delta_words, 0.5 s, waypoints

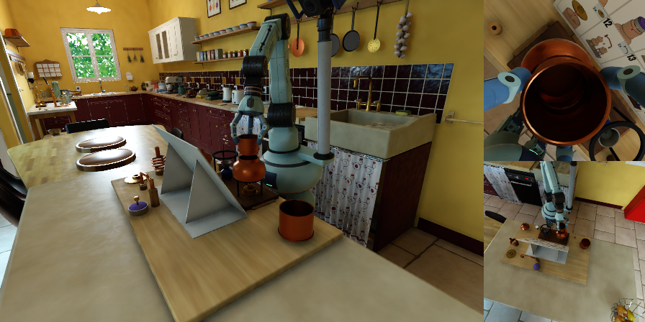R 14 238 866, -13 95 -28, -83 5 56, 69, tips 0 -41 146, 37 22 146, -38 22 147. Base. Camera 477, -1 34 94, 100 4 0

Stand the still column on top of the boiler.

R down 17 close 15t500516496i480488494m521488494 B500500500
